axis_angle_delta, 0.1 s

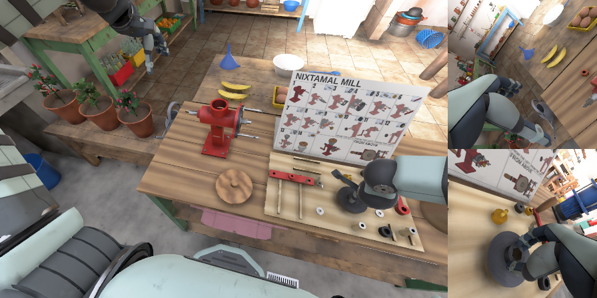R 413 -352 49, -1 1 -100, 62 -78 -1, 25, tips 12 21 104, 20 60 105, 6 58 105, -8 35 47. L 557 305 345, 0 0 -100, -100 0 0, 81, tips 13 10 103, 18 -89 104, 3 -89 105, -11 -90 102. Base. Camera 126 15 606, 56 13 -82, 23 -97 0

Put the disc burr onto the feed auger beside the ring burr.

right position: 0.9 2.0 3.1; rotation: 0.76 0.52 -0.39 6.3; gripper: 1.1; thumb: 0.3 2.9 -1.2; index: -0.2 -1.7 -0.5; middle: -0.1 -1.5 -0.6; ring: 0.0 0.1 -0.1
left position: -0.2 0.0 0.1; rotation: -0.68 -0.73 -0.06 0.1
base: 0.0 0.0 0.0
